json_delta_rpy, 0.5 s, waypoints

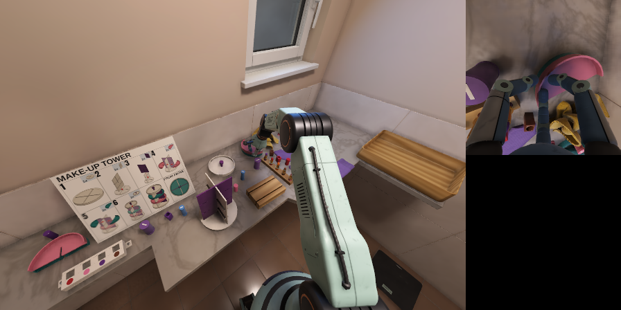R 690 -98 44, 27 12 -96, 90 -38 21, 19, tips 0 -18 147, 15 9 147, -15 9 146. Base. Head -14 44. Camera 48 190 685, 70 -17 -70, -24 -97 0

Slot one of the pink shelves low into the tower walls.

{"arm": {"position": {"x": 0.2, "y": 0.5, "z": -9.0}, "thumb": {"thumb_x": 0.0, "thumb_y": -0.1, "thumb_z": 0.0}, "index": {"index_x": 0.2, "index_y": 0.0, "index_z": 0.0}, "middle": {"middle_x": -1.9, "middle_y": 0.1, "middle_z": 1.0}}, "base": {"forward": -0.2, "left": 0.0, "turn_left": 0.0}}
